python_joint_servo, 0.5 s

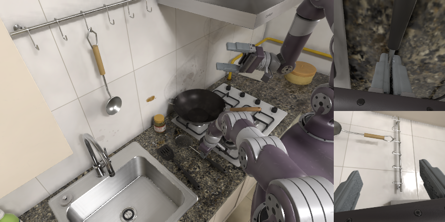R joints 39 10 32 128 -76 -98 77, 418 -200 565, 76 62 17, -35 18 92, 94. L joints -47 108 -11 50 -18 26 55, 437 -169 15, 20 -2 -98, 13 99 1, 8. Torso joints 985. Camera 137 466 946, 48 -57 -67, -79 -62 -4
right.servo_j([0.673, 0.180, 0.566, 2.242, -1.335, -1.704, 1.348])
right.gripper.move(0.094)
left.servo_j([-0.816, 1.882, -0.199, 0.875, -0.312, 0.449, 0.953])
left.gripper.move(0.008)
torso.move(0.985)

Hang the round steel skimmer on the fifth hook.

left.servo_j([-0.818, 1.854, -0.188, 0.905, -0.044, 0.551, 0.719])
left.gripper.move(0.000)
